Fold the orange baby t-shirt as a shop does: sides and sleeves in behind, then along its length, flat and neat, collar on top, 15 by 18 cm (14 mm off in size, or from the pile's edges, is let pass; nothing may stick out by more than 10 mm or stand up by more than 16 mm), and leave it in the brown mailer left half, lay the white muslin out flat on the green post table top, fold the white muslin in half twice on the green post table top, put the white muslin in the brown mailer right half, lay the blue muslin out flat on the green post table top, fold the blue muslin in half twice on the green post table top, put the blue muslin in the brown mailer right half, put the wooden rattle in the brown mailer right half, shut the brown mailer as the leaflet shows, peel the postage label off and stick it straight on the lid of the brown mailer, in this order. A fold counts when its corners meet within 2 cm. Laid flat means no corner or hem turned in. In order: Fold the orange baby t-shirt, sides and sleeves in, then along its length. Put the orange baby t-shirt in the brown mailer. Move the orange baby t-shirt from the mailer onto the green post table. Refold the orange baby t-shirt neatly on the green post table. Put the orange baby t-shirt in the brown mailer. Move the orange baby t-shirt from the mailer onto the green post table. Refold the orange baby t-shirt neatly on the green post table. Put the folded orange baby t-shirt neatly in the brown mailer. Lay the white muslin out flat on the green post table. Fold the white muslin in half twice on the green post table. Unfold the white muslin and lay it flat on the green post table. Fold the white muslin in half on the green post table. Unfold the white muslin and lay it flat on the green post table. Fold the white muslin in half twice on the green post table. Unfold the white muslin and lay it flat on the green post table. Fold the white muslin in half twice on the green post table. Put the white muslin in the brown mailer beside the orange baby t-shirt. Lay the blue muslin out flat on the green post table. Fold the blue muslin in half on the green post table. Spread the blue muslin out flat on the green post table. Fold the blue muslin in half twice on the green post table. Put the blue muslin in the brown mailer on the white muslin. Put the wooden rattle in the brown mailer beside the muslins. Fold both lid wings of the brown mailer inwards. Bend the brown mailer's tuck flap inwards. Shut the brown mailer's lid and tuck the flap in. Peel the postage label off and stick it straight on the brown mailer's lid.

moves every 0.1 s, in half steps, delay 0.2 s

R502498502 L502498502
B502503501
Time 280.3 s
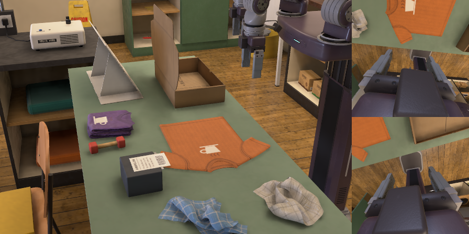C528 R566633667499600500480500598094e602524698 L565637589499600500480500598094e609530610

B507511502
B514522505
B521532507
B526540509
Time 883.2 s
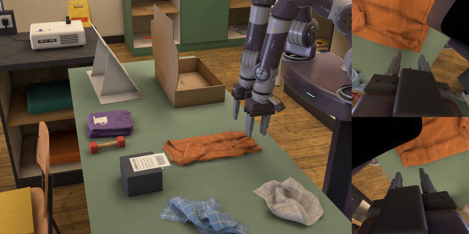C528 R564690604491600498403491478048e585567619 L571690573492600497594509532047e595567572

hold
L502500502
hold
hold
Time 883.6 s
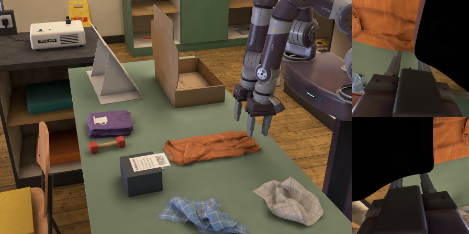C528 R565691604491600498404490473048e585567619 L571691574491600497596509528047e596567572

R502502500 L504502499500500502500
R504508499500500502495 L506508501500500502496
R506512501 L508512500500500502500
R506514501499500504497 L511514502498500502496
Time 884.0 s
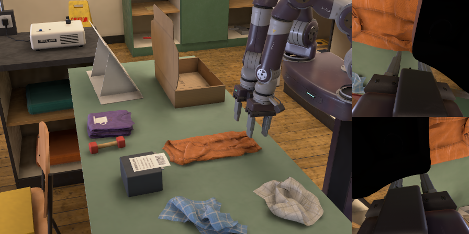C528 R565692604491600498404490473048e586568619 L572691574491599497596510528047e597568572

R508518499 L511516502499500504500
R508520499499500504495 L513520502499500504496
R506520499499500504500 L510522500499500504500
R506522499499500504500 L508520500499500504500
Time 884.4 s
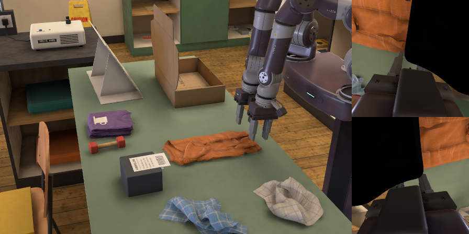C528 R566696603488599497404488473034e589573620 L573695575488599496595512527035e601573572

R504522499499500504500 L504520501
R502520502 L502522502499500504500
R500520502498500502500 L502520500
R500518500498500502497 L502516500500500502497
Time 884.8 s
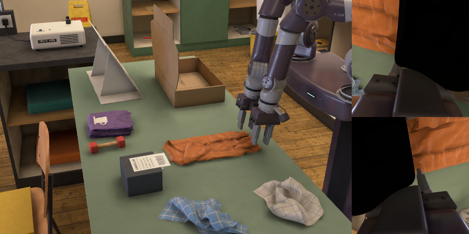C528 R567701603485599497405485473034e591579621 L574701575486599495595515527035e605579572

R500512500 L502514500
R500508500 L502510500
R502506502 L502504500
hold
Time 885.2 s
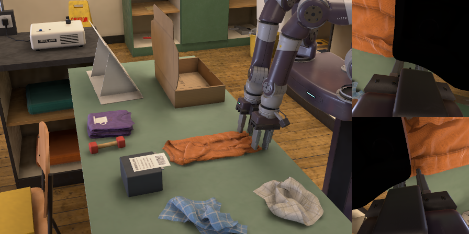C528 R566705603485599496405484473031e592583622 L574704575485599495595516528032e606583572

hold
hold
hold
R500498500500500502497 L500498500500500500496
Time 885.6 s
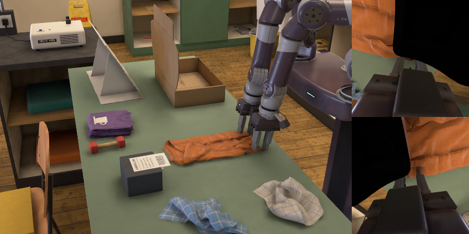C528 R566706603485599496405484473031e592583622 L575705575485599495595516528032e606583572

L498498500
R500498500500500500496 L498498500498500502496
R496498499 L498498500
R496498499500500500495 L496498499500500500495
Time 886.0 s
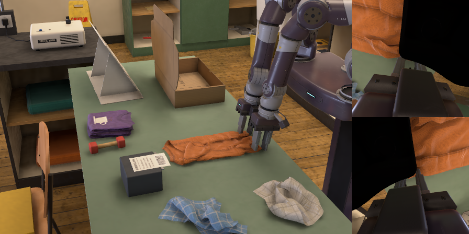C528 R566705603484599496405484473024e592583622 L574705575484599495595517527024e606583572

R498498498
R498498498500500500496 L498500498500500500496
R498498498 L496498499
R498498500500500500496 L498498498500500500497
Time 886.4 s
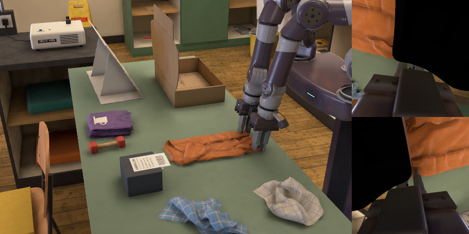C528 R565705603484599496405484473015e591583622 L573705574484599495595517527015e605583572

R496498501 L498498498
R496498499500500500497 L496498501500500500497
R498498498 L496498501
R498498498500500500495 L498498498500500500495
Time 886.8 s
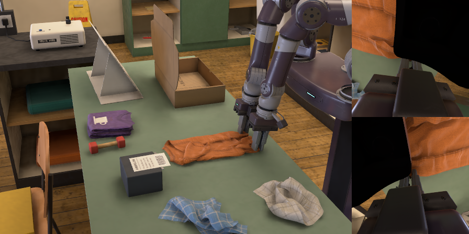C528 R564705603484599496405484473007e590583621 L572704574484599495595517527009e604583572

R498498498 L498498498
R498498500
L500498500
R500500500
